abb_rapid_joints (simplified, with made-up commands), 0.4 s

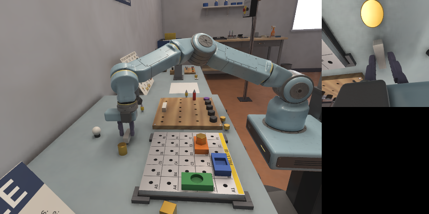R joints 0 64 52 60 -73 89 -75, 681 236 17, 0 0 -100, 100 6 0, 26. Torso joints 465. Base. Camera 489 820 359, 13 -92 -38, -99 -12 -5
MoveAbsJ [0.0,63.6,51.8,60.0,-73.2,89.4,-74.7], v10, fine, tool0;
g_MoveTo 26.3;
Set_torso [465.0];
Set_base [0.0,0.0,0.0];

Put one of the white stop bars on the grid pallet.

MoveAbsJ [-0.3,64.3,51.5,59.4,-73.2,89.1,-74.9], v20, fine, tool0;
Set_base [0.0,-0.1,0.0];
